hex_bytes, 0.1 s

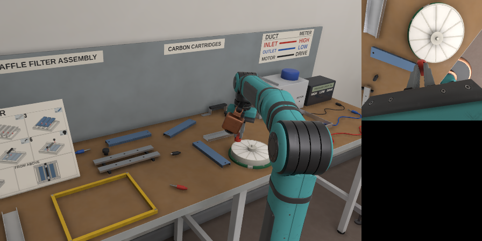R 261 622 1172, -1 100 0, 94 1 -34, 11. Base. Camera 743, 2 44 90, 100 -4 0

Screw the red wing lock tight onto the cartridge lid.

8A58B285B8017FF843FF1800800800
